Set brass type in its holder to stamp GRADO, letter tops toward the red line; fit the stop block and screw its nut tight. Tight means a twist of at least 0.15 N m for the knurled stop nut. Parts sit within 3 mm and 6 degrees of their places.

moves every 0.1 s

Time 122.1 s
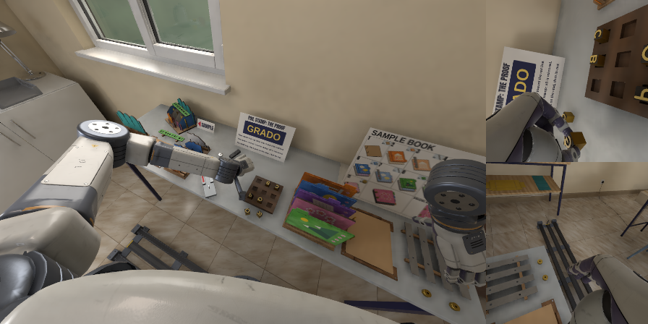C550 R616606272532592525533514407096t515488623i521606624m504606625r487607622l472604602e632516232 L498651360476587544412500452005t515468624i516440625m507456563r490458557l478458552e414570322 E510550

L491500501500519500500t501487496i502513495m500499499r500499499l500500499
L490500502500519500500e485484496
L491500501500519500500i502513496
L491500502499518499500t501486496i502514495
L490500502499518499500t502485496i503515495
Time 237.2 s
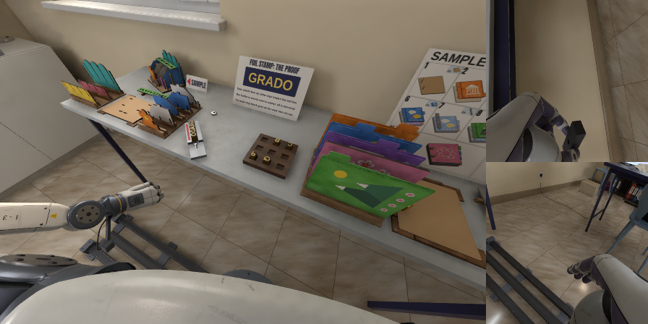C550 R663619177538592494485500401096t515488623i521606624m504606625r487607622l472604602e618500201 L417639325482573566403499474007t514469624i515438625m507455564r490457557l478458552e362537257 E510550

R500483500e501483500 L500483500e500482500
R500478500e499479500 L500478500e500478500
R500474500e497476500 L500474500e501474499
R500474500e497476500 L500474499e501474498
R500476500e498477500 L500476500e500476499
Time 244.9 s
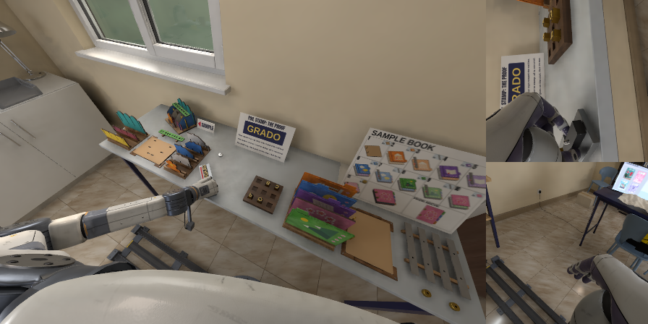C550 R663619177538592494485500401096t515488623i521606624m504606625r487607622l472604602e618500201 L461661345481575564405502470009t515470624i515437625m507455563r490457557l478458552e378599272 E510550

L500497500t500504500i500496500
L500487500t500504500i500495500
L500477503499499500500m500500501r500500501l500500501
L502474514495495498500t500502500m500501505r500500502l501502503
L505477525492490497500t500502500i500499500m499502507r501503504l500501502
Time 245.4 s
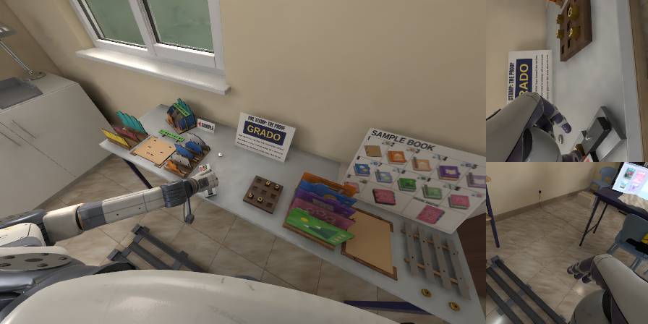C550 R663619177538592494485500401096t515488623i521606624m504606625r487607622l472604602e618500201 L462652349479578560406502465015t515474624i515432625m507456566r490457558l478459553e377595275 E510550

L506483532490488496500m499501507r500501503l501502505
L506491533489488495500i500499500m499500505r500503504l500500503
L505495531489488495500m500500502r500502503l500500503
L504495528491489495500m500500502r500502503l500500502
L503496521494491496500m500500502r500500502
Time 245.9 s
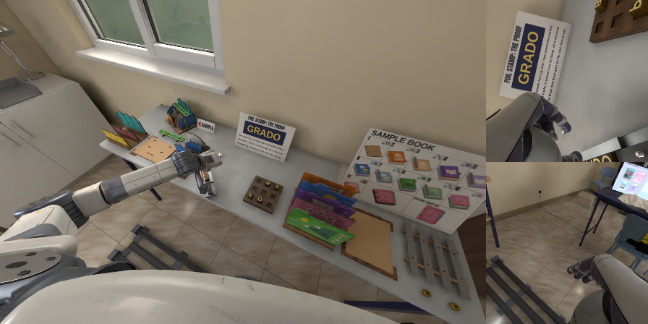C550 R663619177538592494485500401096t515488623i521606624m504606625r487607622l472604602e618500201 L464648365476589539416501445016t515475624i516431625m506457573r490461564l478460558e386597288 E510550

L502498514496494497500
L501499507r500499501
L500499503499499500500r500499501l501501501
Lr500499501
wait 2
Lt500504501i500495501m500500504
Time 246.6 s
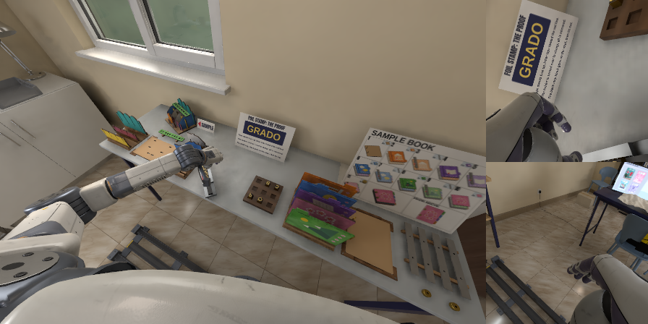C550 R663619177538592494485500401096t515488623i521606624m504606625r487607622l472604602e618500201 L465648367476591535419501442017t515475624i516430625m506457574r490460566l479461559e389598291 E510550

Lt500515502i501484502m499495523
Lt500528501i505472501m498472544
Lt500529499i506472498m498448545
Lt500523497i506480497m501448527
Li504491497m502462507
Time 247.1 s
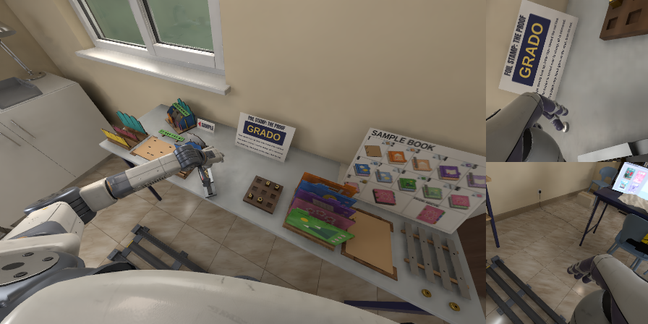C550 R663619177538592494485500401096t515488623i521606624m504606625r487607622l472604602e618500201 L465648367476590535419501442086t515507625i521399626m504412625r490460566l479461559e389598291 E510550

Lm502482500
hold
L500500501t500495501i500507501m500507500
L501500507498497498500t500489501i500517501m500512500
L502500514496494496500t500485501m500512500
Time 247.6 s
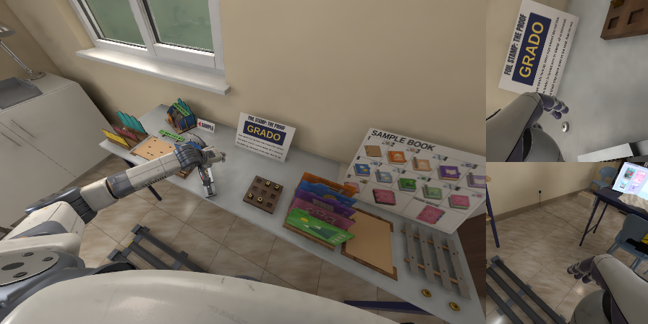C550 R663619177538592494485500401096t515488623i521606624m504606625r487607622l472604602e618500201 L465648369476591533420501440089t515507624i523402625m506402625r490460566l479461559e390598291 E510550

L503500521494492495500t500488500i500513500m500512500e513500514
L504499526493490494500t500489500i500513500m500512500
L503499529492489494500t500488500i500513500m500512500
L503499529492489493500t500487500i500512500m500512500
L504499529493488492500t500489500i500505500m500511500
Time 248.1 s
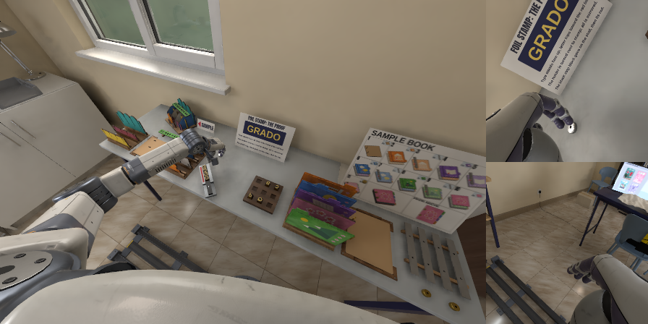C550 R663619177538592494485500401096t515488623i521606624m504606625r487607622l472604602e618500201 L467648380481596518431500428053t515489625i523422625m506418625r490460566l479461559e399599300 E510550

L504500529494488492500t500492500i500504500m500505500
L503501530494488491500t500498500m500504500
L502504529494489491500t500501500i501500500m500501500
L502511526495490492500t500496499i500502500m500504499
L502517520496491494500t500499500i500499500m500501500
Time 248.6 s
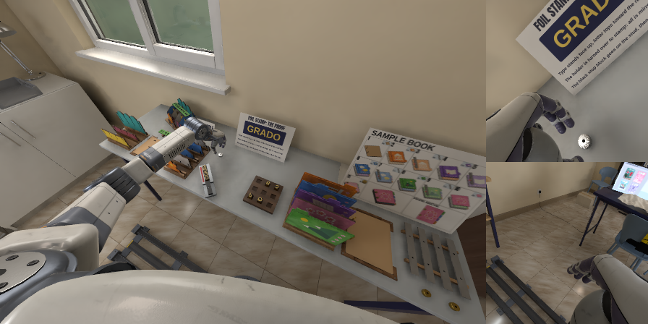C550 R663619177538592494485500401096t515488623i521606624m504606625r487607622l472604602e618500201 L470651397496600501450499414038t515480624i524427625m506428625r490460566l479461559e412599308 E510550

L501518512498494496500t501493499i500503500m500503499r500500499l500500499
L500516505t500500501i500499500m500499500r500500501l500500501
L500511501t500501500l500500501
Li500499500r500500501l500500501
Lt500501500
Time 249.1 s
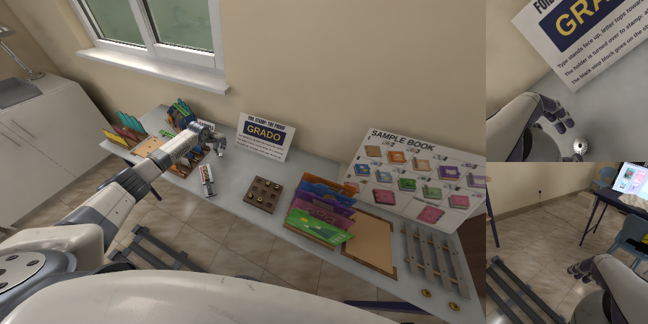C550 R663619177538592494485500401096t515488623i521606624m504606625r487607622l472604602e618500201 L470657400500600499454499411036t515479624i524428625m506428625r490460566l479461560e417601309 E510550

hold
L500501500
L499506500
L499512499
L499514499
L500512500
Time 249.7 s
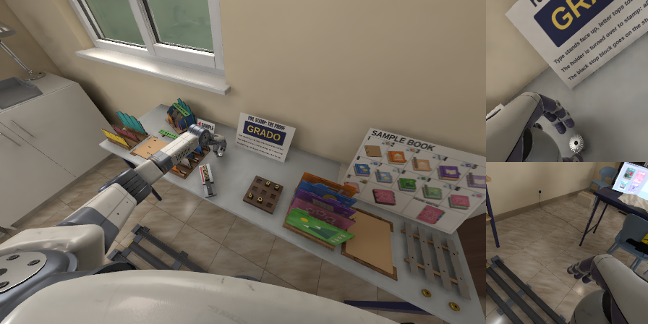C550 R663619177538592494485500401096t515488623i521606624m504606625r487607622l472604602e618500201 L470661400500600499454499411036t515479624i524428625m506428625r490460566l479461560e418602308 E510550

L501510500
L500509500
L500506500
hold
hold
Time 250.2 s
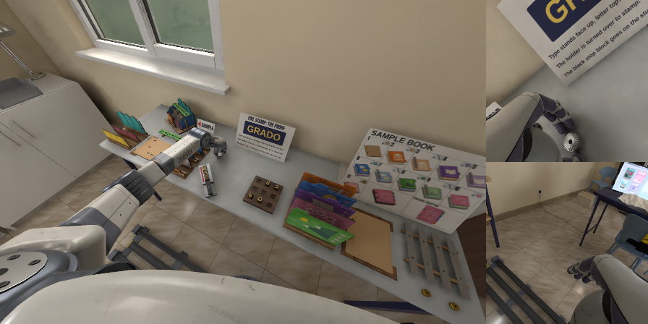C550 R663619177538592494485500401096t515488623i521606624m504606625r487607622l472604602e618500201 L470664400500600499454499411036t515479624i524428625m506428625r490460566l479461560e419603308 E510550

Lt500494500i500505500m500505500
Lt500498499i500501500m501500500
Lt501493499i500502500m500502500r500500498l500500498
Lt501488498i499504499m500503499r500500497l501500497
Lt501488498m500505499r500500497
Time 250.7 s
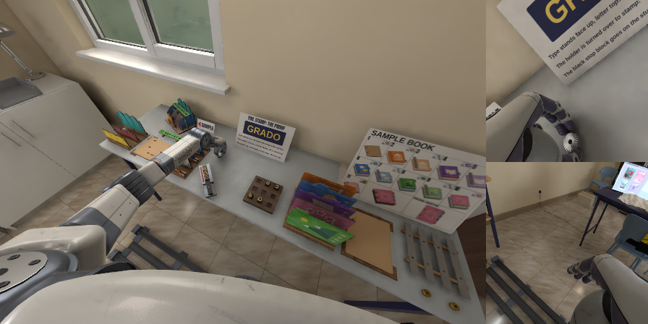C550 R663619177538592494485500401096t515488623i521606624m504606625r487607622l472604602e618500201 L470665400500600500454500411023t516470623i523432625m506432624r490460564l479461558e419603308 E510550

Li499504499r500500497l501499497
Lt500494499i500504500m500504500r500500497
Lm500504499r500500497l500500498
Li500504500m500505499r500500497l500500498
L499500499500500500500t500493498i500505499m500505498l500500498
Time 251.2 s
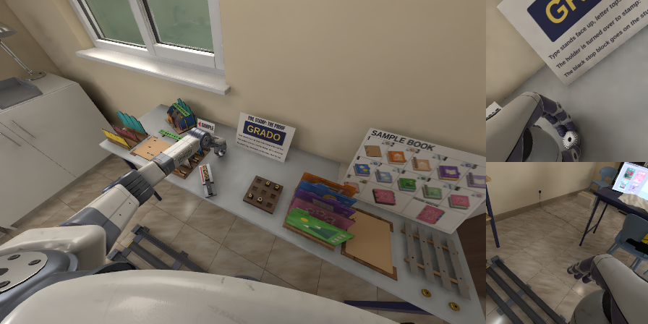C550 R663619177538592494485500401096t515488623i521606624m504606625r487607622l472604602e618500201 L470664400500600500454500411019t516468623i523434625m506433625r490460560l479460555e419603308 E510550

L499491499m500506499r500499497l500499498
L499480499500499500500t500492498l500499498
L500473497500497500500r500499498l500499498
L500474492500494500500i499504499l500499498e485494498
L498480486500490500500t501491498i499505499r499499499
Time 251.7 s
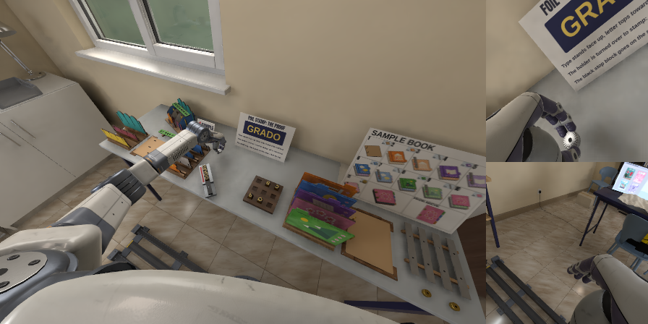C550 R663619177538592494485500401096t515488623i521606624m504606625r487607622l472604602e618500201 L469653397500600500460500408019t516468624i524435625m507434625r490459557l478459551e414601307 E510550

L497486480500487500500
L497493476500484500500
L497498474500482500500t501490497m499505498r500499499
L497500474499482500500
L497500474499482500500
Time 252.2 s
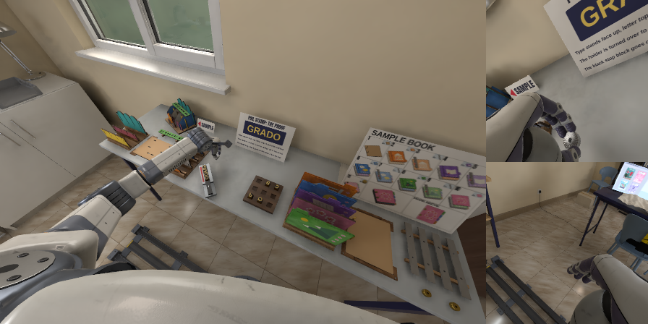C550 R663619177538592494485500401096t515488623i521606624m504606625r487607622l472604602e618500201 L467651384500600500491500400018t516468624i523435625m506435625r490458556l478458551e407605300 E510550

L497500474500482500500
L497500474500482500500
L497500473499481500500
L497501473499481501500
L497501474499482501500
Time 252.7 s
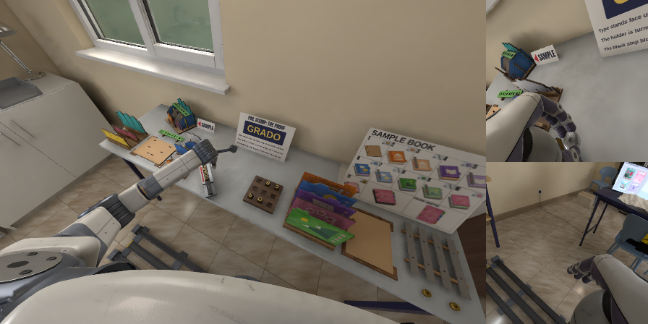C550 R663619177538592494485500401096t515488623i521606624m504606625r487607622l472604602e618500201 L465651369500600501526501404018t516468624i523435625m506435625r490458556l478458551e407611293 E510550

L497501474499482500500e503508492
L497500474499482500500
L497501473499482501500
L498501473499482501500
L497501474499482500500
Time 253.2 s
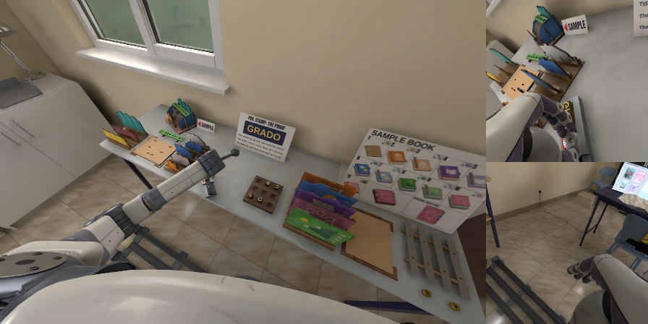C550 R663619177538592494485500401096t515488623i521606624m504606625r487607622l472604602e618500201 L463651355500600500558500418018t516468624i523435625m506435625r490458556l478458551e409617288 E510550

L497502475499482500500
L497505477500484501500
L499509483499489501500
L500512490499494500500
L500509496
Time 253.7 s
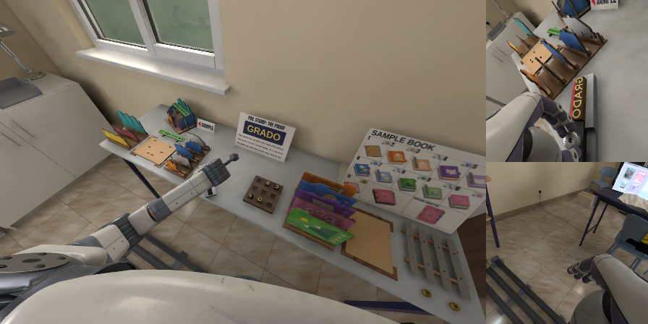C550 R663619177538592494485500401096t515488623i521606624m504606625r487607622l472604602e618500201 L462655346500600500574500433018t516468624i523435625m506435625r490458556l478458551e413622283 E510550

L500503499500499500500
hold
hold
L500501500
L499502501
L499502501
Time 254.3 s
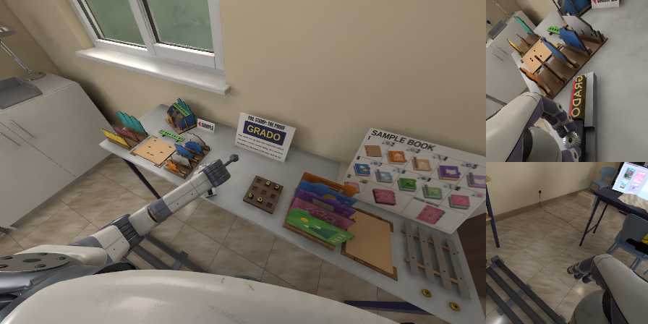C550 R663619177538592494485500401096t515488623i521606624m504606625r487607622l472604602e618500201 L462655346500600500574500433018t516468624i523435625m506435625r490458556l478458551e413622282 E510550

L500502500e498498502
L500502499
L500502500
L500502500t500491497
L500502500
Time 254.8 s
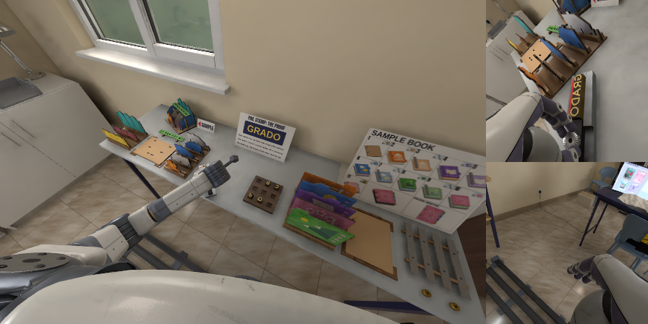C550 R663619177538592494485500401096t515488623i521606624m504606625r487607622l472604602e618500201 L462656346500600500574500433017t516468624i523436625m506435625r490458556l478458551e413622283 E510550

L500502500
L500503500t500495499r500499500
Lt501495499
hold
Li500503500
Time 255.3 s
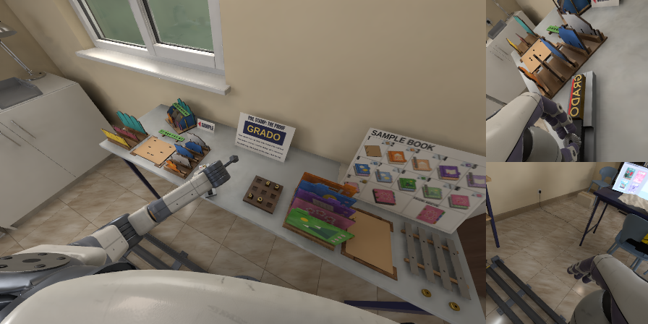C550 R663619177538592494485500401096t515488623i521606624m504606625r487607622l472604602e618500201 L462656346500600500574500433012t515464623i523438624m506437624r490457556l478458551e413622283 E510550

Lt501494499m500503500
L500503500499502500500
L500503500499511500500
L500503500500523500500t501493498i499504499m500504499
L500503499500536500500
L500503499499547500500e451471492
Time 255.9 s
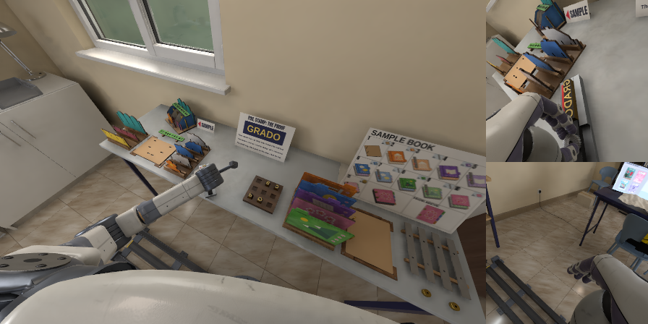C550 R663619177538592494485500401096t515488623i521606624m504606625r487607622l472604602e618500201 L462656346500600500549500413011t515464623i523439625m506438624r490457556l478458551e403618281 E510550

L500503500499552500500t502491497m501504499
L500503500499553499500
L500503500500553499500
L500503499500552499500
L500503500499548499500e478460511
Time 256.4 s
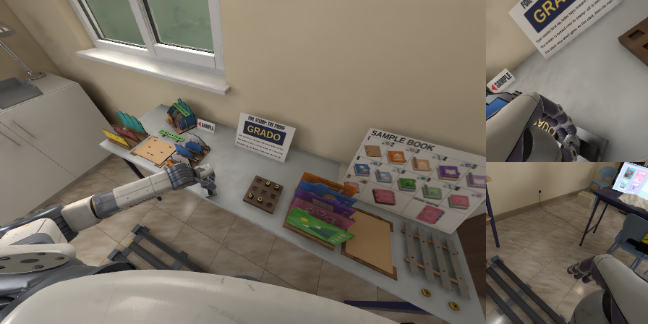C550 R663619177538592494485500401096t515488623i521606624m504606625r487607622l472604602e618500201 L462657346498600500456499410011t515465623i523440625m506439624r490457556l478458551e382598280 E510550

L501503500499543498500e487459520
L501503500500540498500t502491498i500501500m500502500e493461523
L500503500500536499500e500472521
L500503501500535499500
L500504501499536499500t501493498m500501500
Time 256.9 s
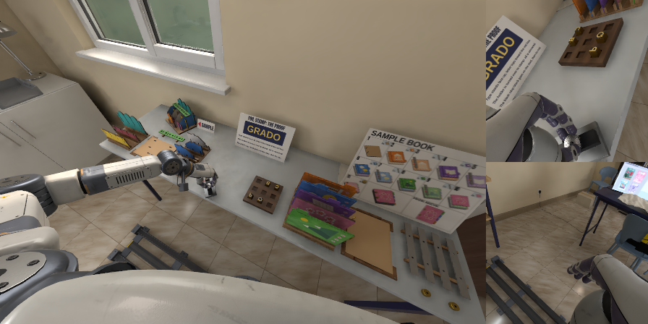C550 R663619177538592494485500401096t515488623i521606624m504606625r487607622l472604602e618500201 L462657346499600500407499463011t517466624i523440625m506439624r490457556l478458551e379581291 E510550

L501503501499538499500t500495498i501500500m500500501
L502503501500541499500t499497499m500499501r500501501l501500501
L502504500500546499500t499498499i500499500r500501502l501501502
L502503500499550499500r500501503l501501503e531508529
L502502500499553500500t498496499i499501500m500502499r500501503l500501503
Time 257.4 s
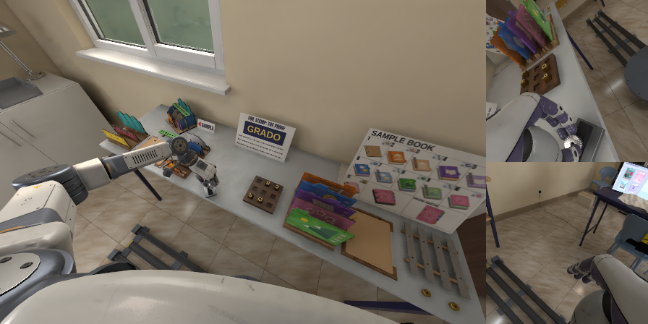C550 R663619177538592494485500401096t515488623i521606624m504606625r487607622l472604602e618500201 L462657346500600500408500540013t517467624i524439625m506438625r490458558l479459553e390585301 E510550

L502502500499553500500t498493499i499503500m500503499
L502502500499553500500t499490497i499505499m500505498r500500499l500500499
L502502500500553500500m500504499r500499497e539498526
L502503500500553500500t498493498i500503499m500502499l500499498
L502502500499553500500t498495499i500502499m500501500
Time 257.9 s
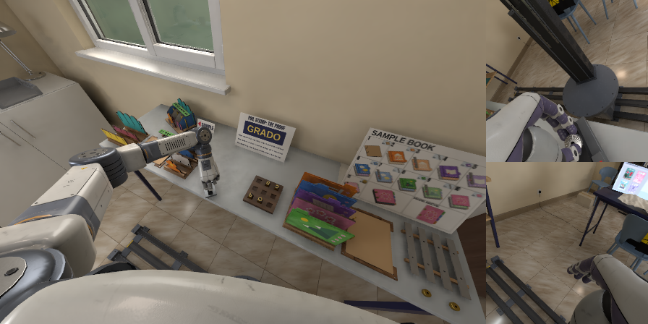C550 R663619177538592494485500401096t515488623i521606624m504606625r487607622l472604602e618500201 L462657346500600501482499598012t518466624i523439625m507440625r490458558l478459553e409585315 E510550

L501502500499554500500t498496500r499500500e529494516
L501502500499553501500t498497500i500501500m500501500r500501502l501500501e523488514
L502502499500543501500t498498500m500501500l501501502e517485512
L501503499500533500500t498499500r500501503l501501503
L501503500499520500500i500501499m500500499r500501503
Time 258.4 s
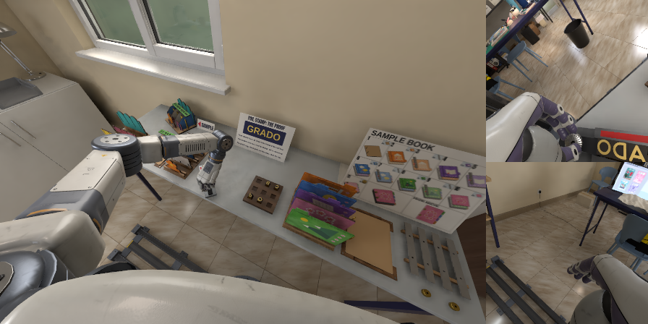C550 R663619177538592494485500401096t515488623i521606624m504606625r487607622l472604602e618500201 L462657346500600500562500579012t518465624i524438626m507439626r490459560l479460554e419580321 E510550

Lt497500499l500501502
Lr500500502l500501502
Li499501500m500501500r500500502
Lt498497500i499503500m500503500
Lt499496500
